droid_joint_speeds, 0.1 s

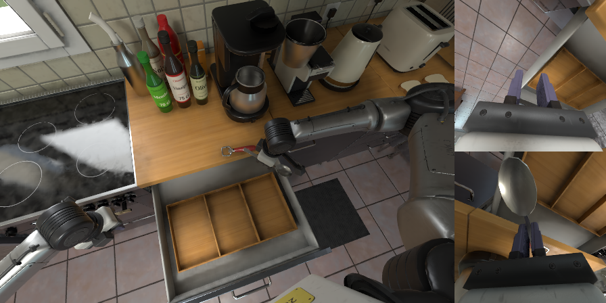R joints 72 61 -99 127 67 -76 40, 371 -263 990, 0 0 -100, -50 87 0, 8. L joints 56 59 -77 125 67 -86 80, 390 259 1004, 0 0 -100, 26 -97 0, 28. Torso joints 467. Base. Head -27 65. Camera 214 -28 1594, 38 -19 -91, -46 -89 0

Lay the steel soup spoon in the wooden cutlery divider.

[-0.18, -0.48, 0.07, 0.27, -0.20, -0.26, 1.32, 1.00, 0.00, 0.00, 0.00, 0.00, 0.00, 0.00, 0.00, 0.70, 0.002, 0.000, 0.000, 0.00, 0.00, 0.00]
